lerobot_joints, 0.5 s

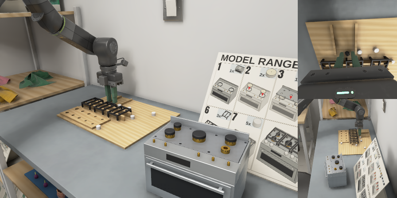R joints -3 66 54 0 60 11, 724 -27 36, 0 0 -100, -14 -99 0, 23. Torso joints 482. Base. Camera 5 -650 393, 80 49 -36, 51 -86 -4
{"j1.pos": -3.4, "j2.pos": 65.9, "j3.pos": 54.1, "j4.pos": -0.3, "j5.pos": 59.9, "j6.pos": 11.4, "grip.pos": 21, "t1.pos": 481.6, "forward.pos": 0.0, "left.pos": 0.0, "turn_left.pos": 0.0}

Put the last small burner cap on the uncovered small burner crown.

{"j1.pos": -3.4, "j2.pos": 63.8, "j3.pos": 54.0, "j4.pos": 0.0, "j5.pos": 62.1, "j6.pos": 11.3, "grip.pos": 21, "t1.pos": 481.6, "forward.pos": -0.1, "left.pos": 0.0, "turn_left.pos": 0.0}
